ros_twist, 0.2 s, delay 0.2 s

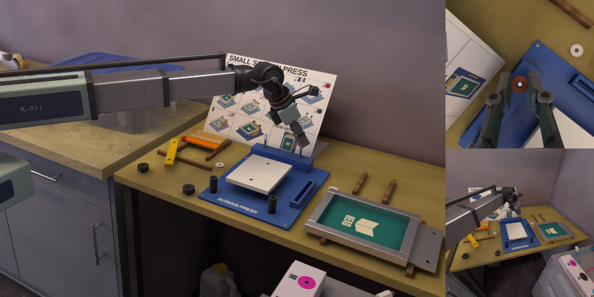R 717 -589 105, 35 -41 -84, -76 -65 0, 21. Base. Camera -399 -952 644, 78 44 -45, 51 -86 4

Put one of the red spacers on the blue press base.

twist: {linear: {x: -0.001, y: 0.000, z: -0.011}, angular: {x: 0.00, y: 0.00, z: 0.00}}
gripper: {position: 0.000}
cmd_vel: {linear: {x: 0.000, y: 0.000}, angular: {z: 0.00}}
